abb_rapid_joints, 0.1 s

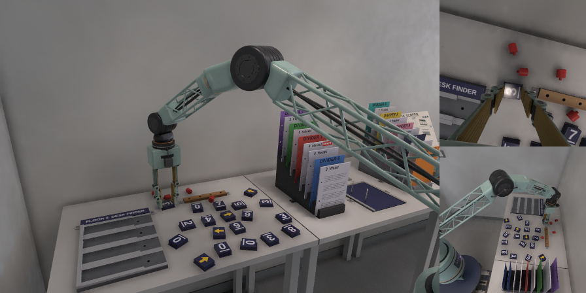R joints -14 59 64 0 57 23, 997 247 33, 0 0 -100, -16 -99 0, 49. Torso joints 16. Base. Camera -17 749 639, 75 -58 -31, -61 -79 0
MoveAbsJ [-14.2,59.0,64.0,0.4,57.1,23.2], vmax, fine, tool0;
g_MoveTo 48.6;
Set_torso [16.3];
Set_base [0.0,0.0,0.0];

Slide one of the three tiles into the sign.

MoveAbsJ [-14.2,58.6,63.9,0.4,57.6,23.2], vmax, fine, tool0;
g_MoveTo 39.3;
